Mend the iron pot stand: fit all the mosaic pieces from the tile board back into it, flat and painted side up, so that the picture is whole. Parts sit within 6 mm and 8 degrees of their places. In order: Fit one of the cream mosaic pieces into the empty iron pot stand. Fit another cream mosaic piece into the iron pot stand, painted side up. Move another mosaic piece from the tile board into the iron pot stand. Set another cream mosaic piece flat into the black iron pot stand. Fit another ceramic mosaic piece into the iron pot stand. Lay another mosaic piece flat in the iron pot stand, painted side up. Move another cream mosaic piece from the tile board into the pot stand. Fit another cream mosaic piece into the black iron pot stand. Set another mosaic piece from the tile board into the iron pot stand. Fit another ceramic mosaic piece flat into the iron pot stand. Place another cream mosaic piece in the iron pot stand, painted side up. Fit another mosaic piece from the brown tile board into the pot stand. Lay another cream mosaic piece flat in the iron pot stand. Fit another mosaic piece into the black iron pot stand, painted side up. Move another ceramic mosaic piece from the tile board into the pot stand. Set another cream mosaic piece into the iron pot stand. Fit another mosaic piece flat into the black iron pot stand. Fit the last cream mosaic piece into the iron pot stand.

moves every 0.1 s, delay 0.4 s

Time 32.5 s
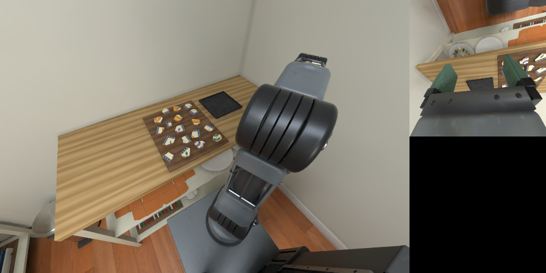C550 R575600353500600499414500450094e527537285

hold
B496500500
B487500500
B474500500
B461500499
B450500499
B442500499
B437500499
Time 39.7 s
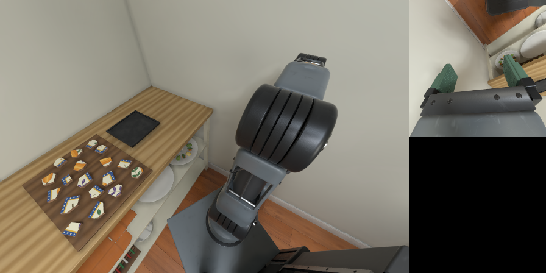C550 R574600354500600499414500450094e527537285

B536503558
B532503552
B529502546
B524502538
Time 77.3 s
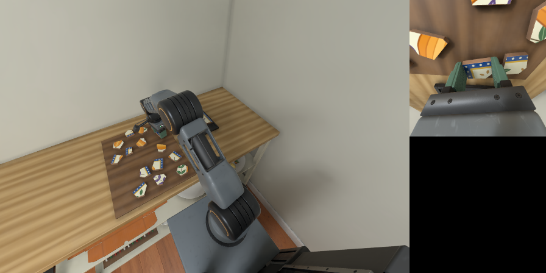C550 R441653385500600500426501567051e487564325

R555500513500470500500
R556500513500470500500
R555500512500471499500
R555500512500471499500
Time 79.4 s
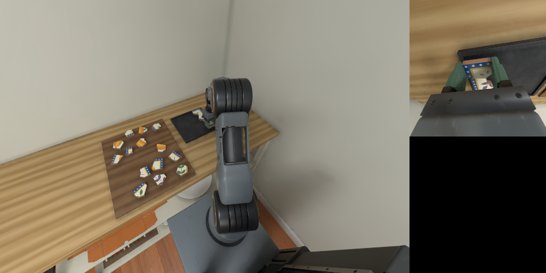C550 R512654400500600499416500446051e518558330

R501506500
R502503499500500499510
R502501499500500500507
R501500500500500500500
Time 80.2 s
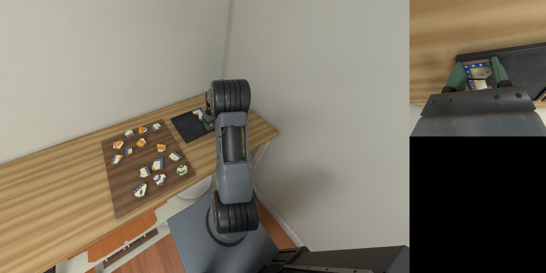C550 R512658400500600499416500446051e518559332

hold
R500494500
R498488500500500500508
R493485498501499500500
R484485496500497500500
R469488493500493500500
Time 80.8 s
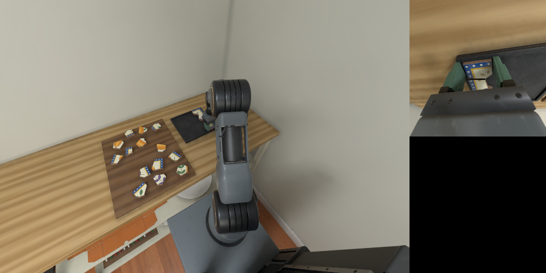C550 R512658400500600499416500446058e518559331

R455493490501490501500
R446497487501489501500
R443499486500488501500
R442500486500488501500
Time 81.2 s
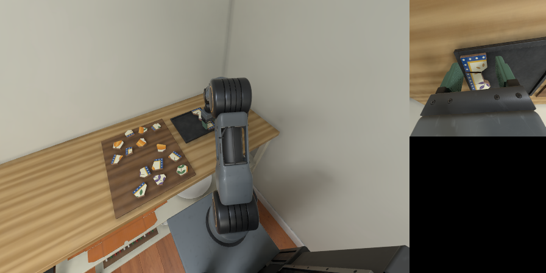C550 R509652399500600500417500444066e516556329

R441500486501488501500
R441500486501488501500
R441501485500488501500
R442500485500487501500
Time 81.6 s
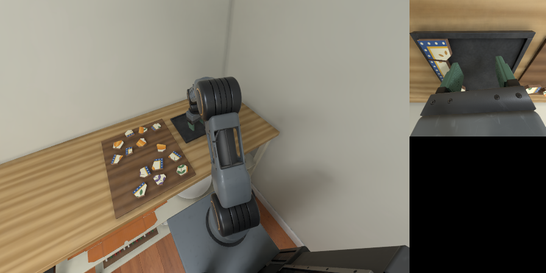C550 R488650394500600501427500432066e508555325

R442500485500487501500
R441500485501488501500
R441500485500488501500
R441500485500488502500
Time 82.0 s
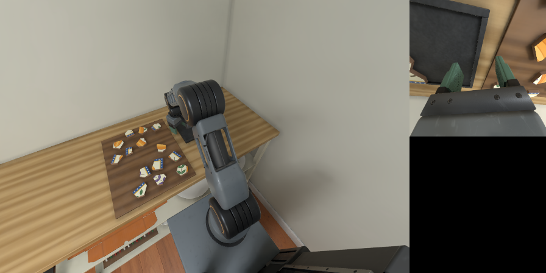C550 R463650388499600501440500420066e498557323

R442500485500488502500
R442500485501488501500
R442500484501487501500
R442501484500487502500
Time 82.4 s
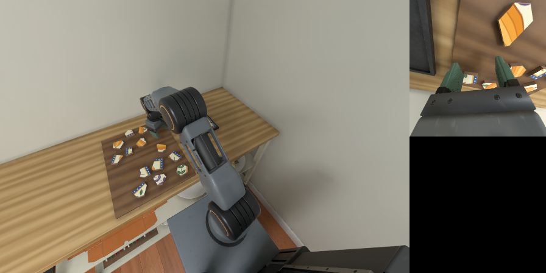C550 R435650381497600501458500409066e483564322

R443501485500488502500
R448503486500489501500
R455504487500491501500
R468504491500494501500
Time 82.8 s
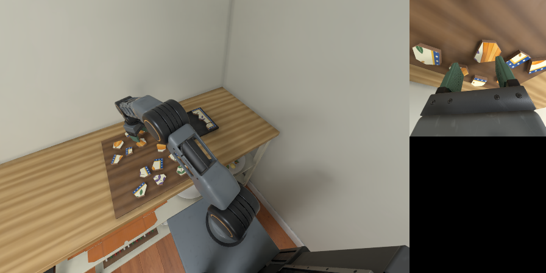C550 R413650375496600502473500404066e474572321

R481503495500496501500
R491501498
hold
hold
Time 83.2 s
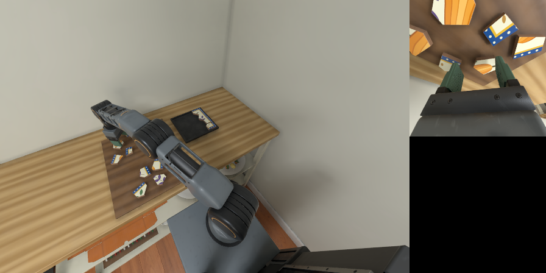C550 R389652369495600500490500401066e460594320

hold
R500500501
R500502501500500500497
R500509501
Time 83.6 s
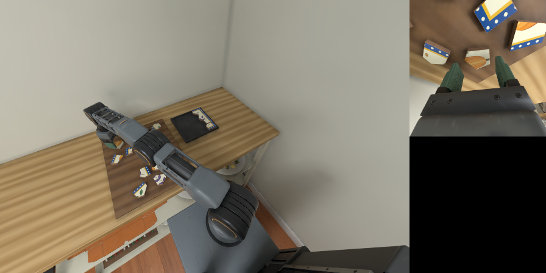C550 R386652368494600500492500400066e459599320

R500516500500500501500
R500515500
R500509500500500500496
R500505500
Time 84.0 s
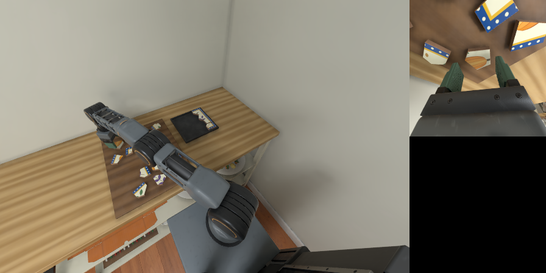C550 R385654368494600500492500400063e458600320

R500503500500500500496
hold
R500499500500500500496
hold
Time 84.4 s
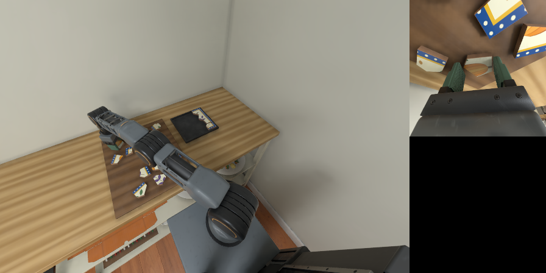C550 R385658368494600500492500400059e458601320

R500500500
R500499500
R500494500500500500496
R501487501
